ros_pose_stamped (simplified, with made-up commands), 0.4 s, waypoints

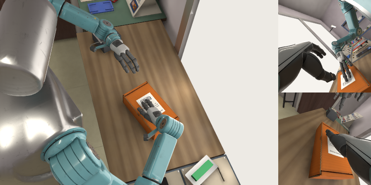R 410 -130 851, -4 6 -100, 38 92 4, 28, tips 55 104 74, 26 141 100, 5 152 103. L 438 63 1000, 4 -77 -64, 3 64 -77, 70, tips 15 -4 124, 21 -89 125, 4 -89 125. Base. Camera 25 -459 1883, 36 40 -84, 80 -59 6
right_pose: {position: {x: 0.4095, y: -0.1299, z: 0.8508}, orientation: {x: -0.195, y: -0.980, z: -0.028, w: 0.023}}
right_gripper: {position: 0.0277}
right_thumb: {thumb_x: 0.0553, thumb_y: 0.1039, thumb_z: 0.0742}
right_index: {index_x: 0.0263, index_y: 0.1408, index_z: 0.1004}
right_middle: {middle_x: 0.0048, middle_y: 0.1522, middle_z: 0.1030}
left_pose: {position: {x: 0.4381, y: 0.0631, z: 0.9997}, orientation: {x: 0.004, y: 0.906, z: -0.423, w: 0.026}}
left_gripper: {position: 0.0700}
left_thumb: {thumb_x: 0.0149, thumb_y: -0.0041, thumb_z: 0.1244}
left_index: {index_x: 0.0209, index_y: -0.0894, index_z: 0.1252}
left_middle: {middle_x: 0.0043, middle_y: -0.0889, middle_z: 0.1250}
base: {forward: 0.0000, left: 0.0000, turn_left: 0.000}

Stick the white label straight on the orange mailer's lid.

right_pose: {position: {x: 0.4032, y: -0.1465, z: 0.8848}, orientation: {x: -0.201, y: -0.979, z: -0.011, w: 0.032}}
right_gripper: {position: 0.0259}
right_thumb: {thumb_x: 0.0553, thumb_y: 0.1040, thumb_z: 0.0747}
right_index: {index_x: 0.0266, index_y: 0.1439, index_z: 0.0960}
right_middle: {middle_x: 0.0057, middle_y: 0.1495, middle_z: 0.1063}
left_pose: {position: {x: 0.4388, y: 0.0634, z: 0.9991}, orientation: {x: 0.005, y: 0.907, z: -0.420, w: 0.028}}
left_thumb: {thumb_x: 0.0150, thumb_y: -0.0042, thumb_z: 0.1244}
left_index: {index_x: 0.0208, index_y: -0.0897, index_z: 0.1251}
left_middle: {middle_x: 0.0044, middle_y: -0.0889, middle_z: 0.1249}
base: {forward: 0.0000, left: -0.0008, turn_left: 0.001}
